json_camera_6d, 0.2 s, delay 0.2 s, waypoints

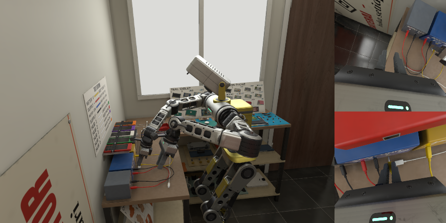R -166 304 1204, -34 89 30, -8 -34 94, 9. L -34 238 916, -37 90 23, -22 -32 92, 21. Base. Camera 740, -6 -94 -34
{"right": {"position": [-0.166, 0.304, 1.204], "rotation": [-0.939, -0.291, -0.183, -0.077, -0.339, 0.938], "gripper": 0.009}, "left": {"position": [-0.034, 0.238, 0.916], "rotation": [-0.902, -0.289, -0.322, -0.224, -0.325, 0.919], "gripper": 0.021}, "base": [0.000, 0.000, 0.000]}

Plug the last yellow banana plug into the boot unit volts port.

{"right": {"position": [-0.186, 0.306, 1.203], "rotation": [-0.939, -0.289, -0.183, -0.077, -0.342, 0.936], "gripper": 0.000}, "left": {"position": [-0.035, 0.238, 0.916], "rotation": [-0.902, -0.289, -0.322, -0.224, -0.325, 0.919], "gripper": 0.021}, "base": [0.000, 0.000, 0.000]}
